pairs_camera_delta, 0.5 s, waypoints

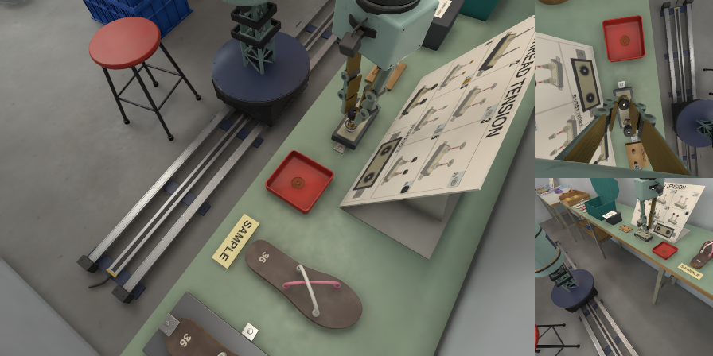R 182 -144 647, 7 46 89, -61 -68 40, 26. Camera 1381, -7 -46 -89

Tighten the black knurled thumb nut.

position x=-1 y=-1 z=+0 rotation rx=+3.4 ry=+21.7 rz=+41.7 grip=-11
